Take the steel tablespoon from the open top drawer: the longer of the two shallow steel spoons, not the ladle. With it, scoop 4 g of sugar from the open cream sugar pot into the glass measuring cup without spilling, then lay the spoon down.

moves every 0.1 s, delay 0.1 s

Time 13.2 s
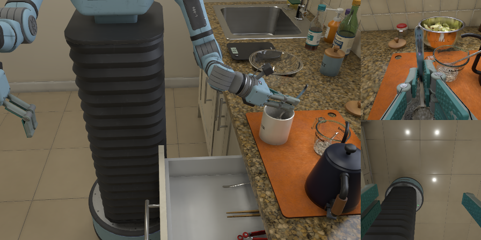C538 R406618387500600500400500494120e403580443 L585639445592539507506504400009e528627500

L497507501499500500500
L498504501499500501500
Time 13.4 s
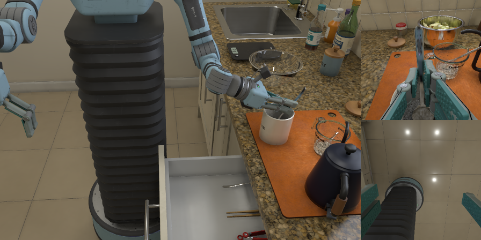C538 R406618387500600500400500494120e403580443 L584641445592539506506503400009e527628501

L499503500500500503500
L498503499500500506500
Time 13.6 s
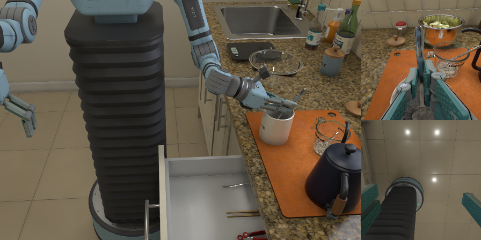C538 R406618387500600500400500494120e403580443 L584641446591541506505503400009e527628501

L497503499499499508500
L498504500499499508500
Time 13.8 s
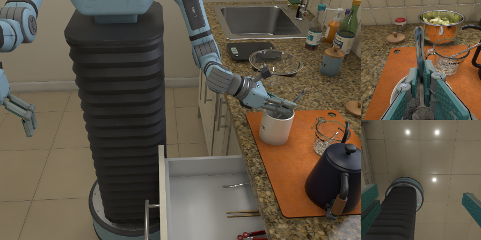C538 R406618387500600500400500494120e403580443 L583642445588546506506503400009e528627500

L500503500500500507500
L500502500500501507500
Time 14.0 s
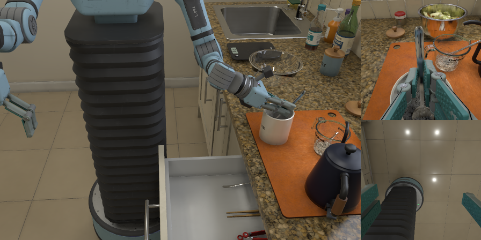C538 R406618387500600500400500494120e403580443 L583642445586551506506503400009e530626500

L501500500500501506500
L502498500500501506500
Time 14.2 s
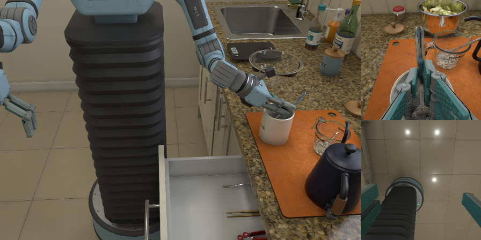C538 R406618387500600500400500494120e403580443 L584643445584555506505503400009e532626500

L502496500500501506500
L503495500500501506500
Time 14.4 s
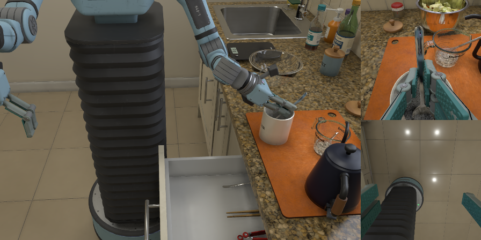C538 R406618386500600500400500494120e403580443 L584642445581558505504503400009e534624500

L504494500500501506500
L505494501500500506500
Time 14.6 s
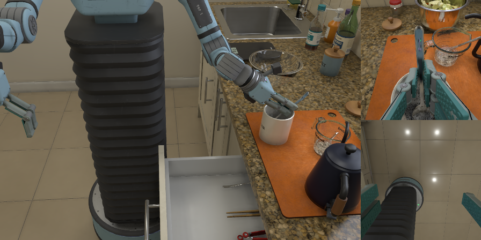C538 R406618387500600500400500494120e403580443 L585641445578562504503503400009e537623500

L505494501501499506500
L505495501500498507500
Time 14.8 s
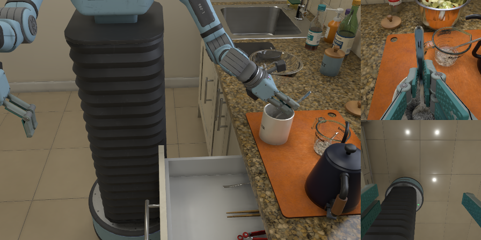C538 R406618387500600500400500494120e403580443 L586640445576565505503504400009e540621500

L505495500499499507500
L505495500499500506500
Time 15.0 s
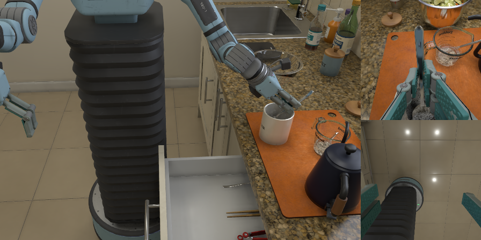C538 R406618386500600500400500494120e403580443 L587639445572569505504504400009e544619499

L504495501499500505500
L504496501499500503500
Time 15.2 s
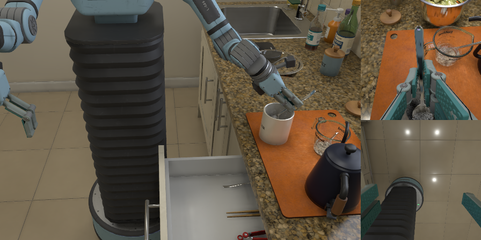C538 R406618386500600500400500494120e403580443 L588638446569572505504503400009e546617499

L505497501499500502500
L506498501499501502500
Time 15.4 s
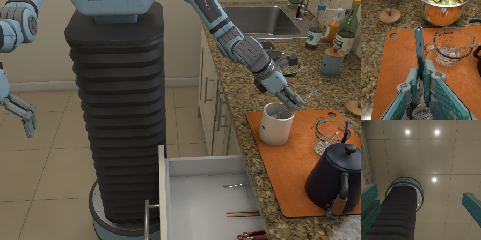C538 R406618387500600500400500494120e403580443 L589637446568573504504503400009e548616500

L507498500500501503500
L505499500499502503500
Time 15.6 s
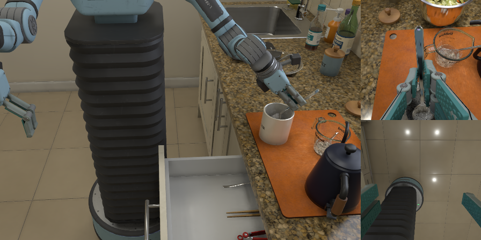C538 R406618387500600500400500494120e403580443 L591637446567574504503503400009e550614500

L504499499499502503500
L506501500500501508500
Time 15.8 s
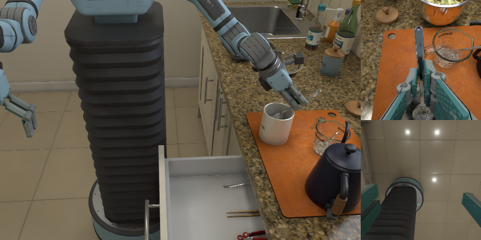C538 R406618386500600500400500494120e403580443 L592637445565576502501502400009e552613501

L509503500501499513500
L509503500500498514500
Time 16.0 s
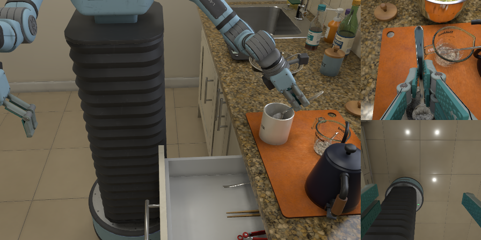C538 R406618387500600500400500494120e403580443 L594638446558582504502503400009e555609501

L507502501500499512500
L505502502500499511500
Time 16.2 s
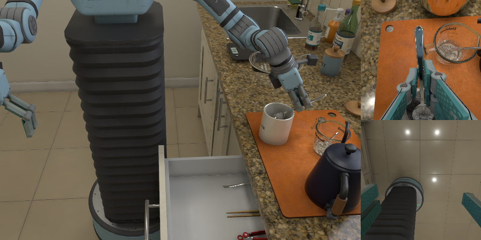C538 R406618386500600500400500494120e403580443 L595639446550587504503504400009e558606500

L505501502500498511500
L508497502499498512500
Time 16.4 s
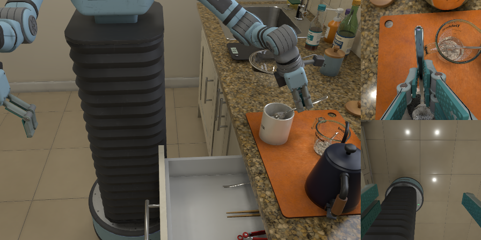C538 R406618387500600500400500494120e403580443 L597639446542591505504504400009e560603500

L511493502497499514500
L512488503496499514500
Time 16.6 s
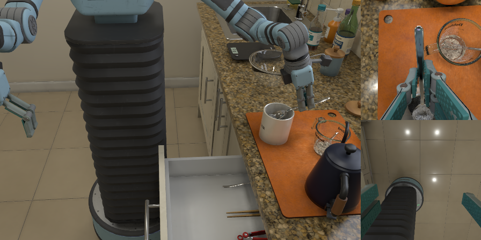C538 R406618386500600500400500494120e403580443 L599638446532595504504503400009e563599500

L512484503496499512500
L508488502497499506500
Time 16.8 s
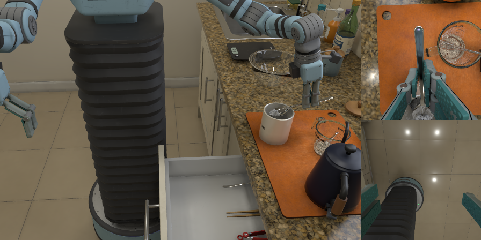C538 R406618386500600500400500494120e403580443 L601635447523597502505501400009e566594500

hold
hold
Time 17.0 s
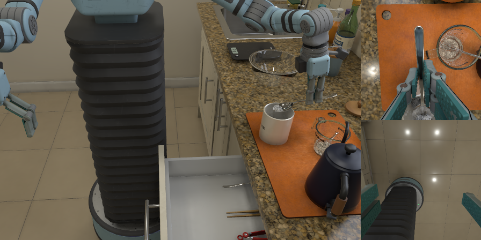C538 R406618387500600500400500494120e403580443 L602634447521598501505499400009e567593500

L499499500
hold
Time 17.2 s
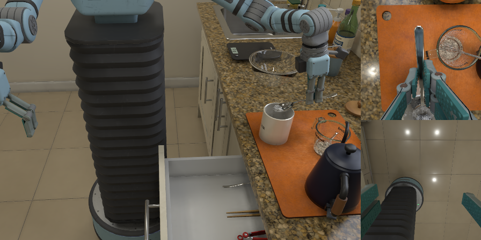C538 R406618387500600500400500494120e403580443 L602634447522598501505499400009e567593500

hold
hold
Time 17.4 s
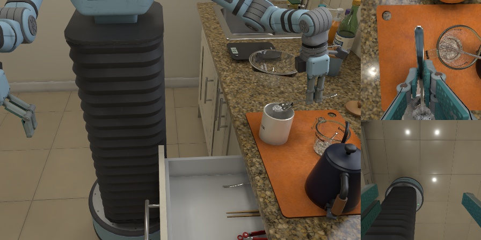C538 R406618386500600500400500494120e403580443 L602634447522598501505500400009e567593500

hold
L502500501499497502500
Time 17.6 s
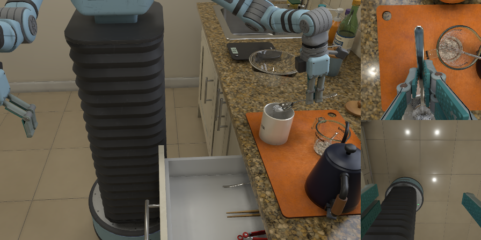C538 R406618387500600500400500494120e403580443 L602634447522598501505500400009e567593500

L504501501499494504500
L507501501498492505500
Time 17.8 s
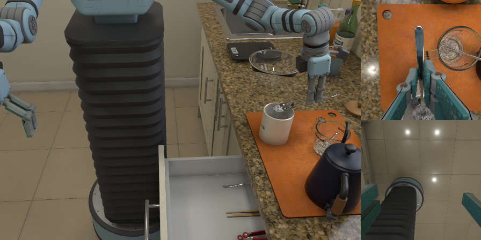C538 R406618387500600500400500494120e403580443 L603634447519598501510499400009e567592499

L509501501498490505500
L510500502498487505500
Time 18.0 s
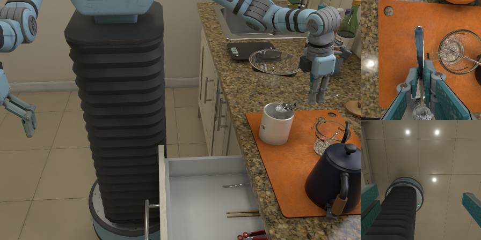C538 R406618386500600500400500494120e403580443 L605634448514599501517498401009e567591498

L510500502498486504500
L510500503498486503500
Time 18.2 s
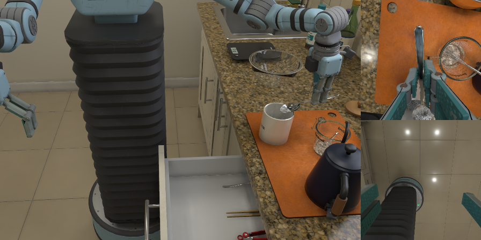C538 R406618386500600500400500494120e403580443 L607634448510599500528498404009e567589496

L511500504498485502500
L511501504498485501500
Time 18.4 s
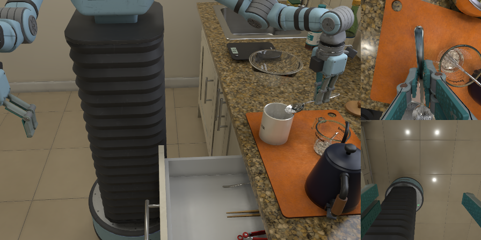C538 R406618386500600500400500494120e403580443 L610635449508600500538497408009e567587494

L511501504499485501500
L512501504499485500500
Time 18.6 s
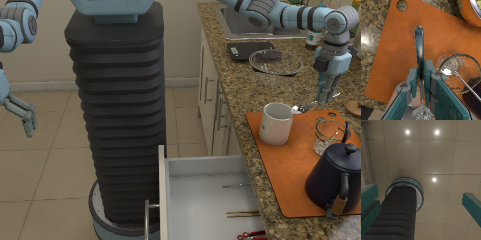C538 R406618387500600500400500494120e403580443 L612635450506600500548497412009e567586493

L512501505500484499500
L512501506500484498500
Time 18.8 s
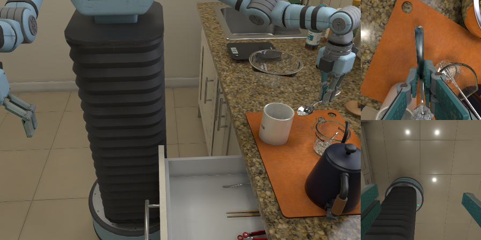C538 R406618387500600500400500494120e403580443 L615636451506600500558496419009e567584491

L511501506500485497500
L511501506501485497500
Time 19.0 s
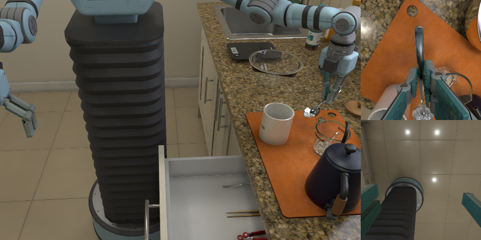C538 R406618386500600500400500494120e403580443 L617636452508600501567495426009e567583491

L510501507501485497500
L509501506501485497500
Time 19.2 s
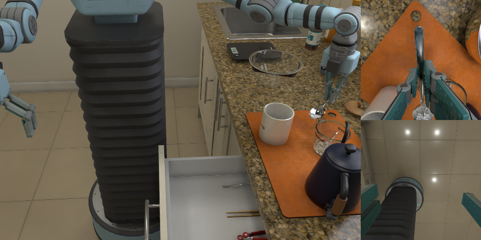C538 R406618387500600500400500494120e403580443 L619636453509600502575495434009e567581490

L509501506502485497500
L507501506502486497500
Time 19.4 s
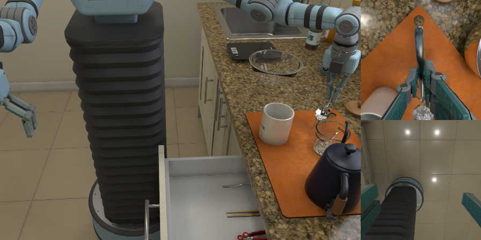C538 R406618387500600500400500494120e403580443 L621637455510599505582494443009e567579488

L506501506503488496500
L505500505502490497500
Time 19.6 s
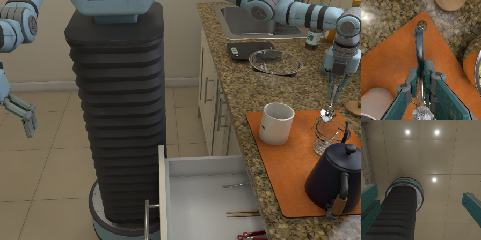C538 R406618386500600500400500494120e403580443 L623637456513599508587493451009e566578487

L504499503502493497500
L504497499505499493500
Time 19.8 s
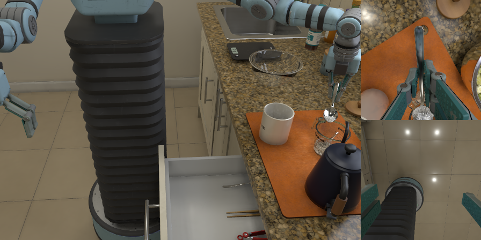C538 R406618386500600500400500494120e403580443 L624637457514599510589492456009e566577486

L505495495508505489500
L504493492509509487500
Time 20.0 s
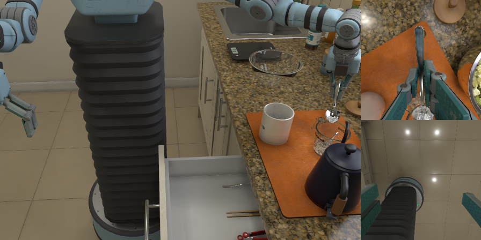C538 R406618387500600500400500494120e403580443 L625636456522596515587487452009e565580485

L503493492509510487500
L501494493508509487500
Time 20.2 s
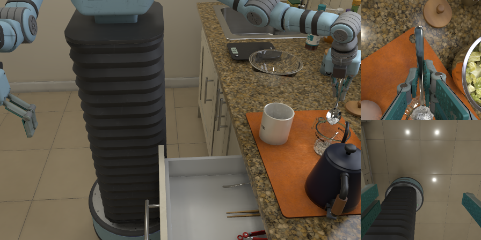C538 R406618386500600500400500494120e403580443 L625634454533592519582483445009e563584485

L500494493508509486500
L499494493507510486500
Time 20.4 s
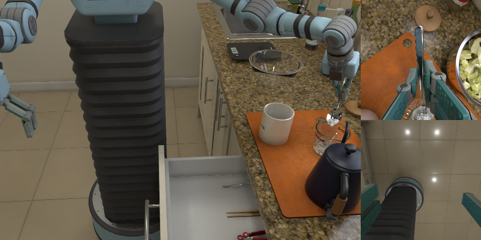C538 R406618386500600500400500494120e403580443 L626633453544587522576478439009e562589486

L499494493507510487500
L499495492506510487500
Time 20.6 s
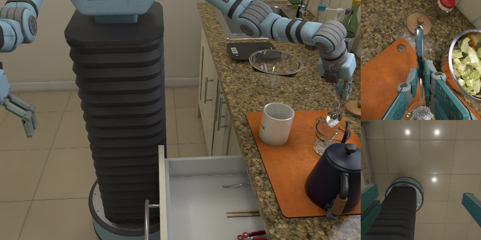C538 R406618387500600500400500494120e403579443 L625632451554581522568473432009e560593487

L498496492506511487500
L497496493506511487500
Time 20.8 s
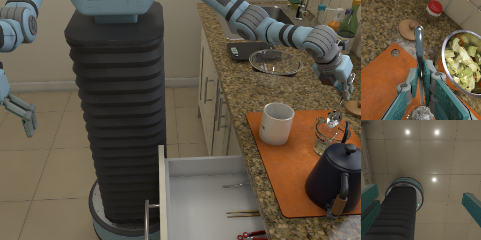C538 R406618387500600500400500494120e403579443 L625630449564574521560470426009e559597489

L497496493505511486500
L497495493505511486500
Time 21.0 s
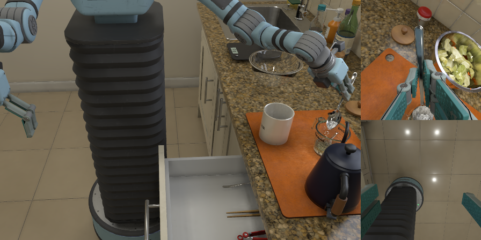C538 R406618386500600500400500494120e403579443 L624630447572567518550467420009e558601491

L496495493505512487500
L496495493504512487500
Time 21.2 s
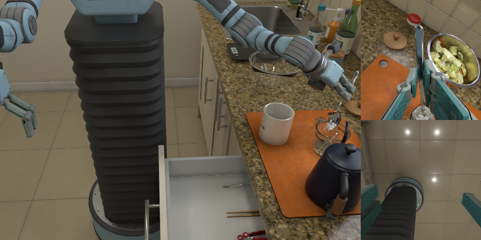C538 R406618387500600500400500494120e403579443 L624628446580558514540466415009e556604493

L495495493504512487500
L495495492505512487500
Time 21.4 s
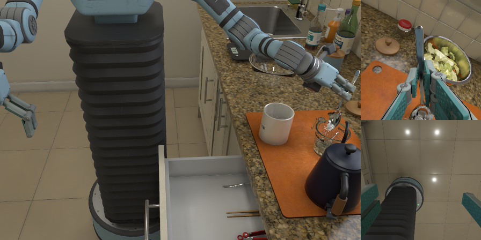C538 R406618387500600500400500494120e403579443 L623627444586550508528465411009e555607497

L495495493505512488500
L495496493504513488500
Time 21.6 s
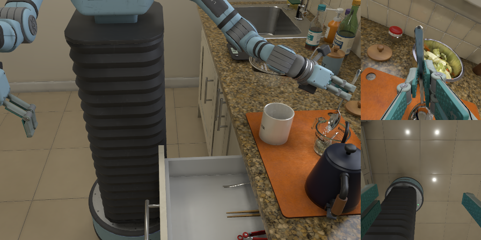C538 R406618387500600500400500494120e403579443 L622626443591542502517466407009e554610499

L495497494504513489500
L497498497503508493500
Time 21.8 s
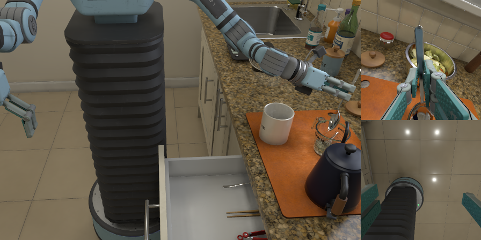C538 R406618386500600500400500494120e403579443 L620625441594534494505468405009e554612503

L499499499
hold
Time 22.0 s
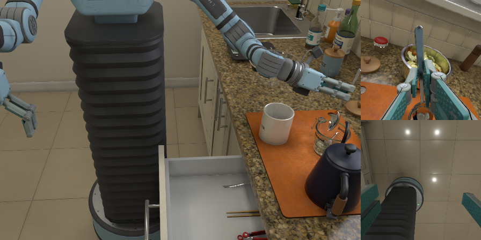C538 R406618387500600500400500494120e403579443 L620625441594532492502469405009e554612504

hold
hold
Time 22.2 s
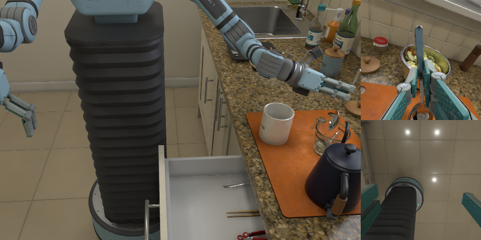C538 R406618387500600500400500494120e403580443 L620625441594532492502469405009e554612504

hold
hold
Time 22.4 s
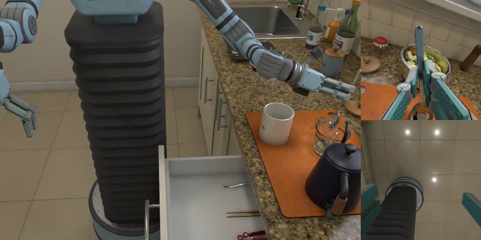C538 R406618386500600500400500494120e403580443 L620625441594532492502469405009e554612504

L501496502
L502492503
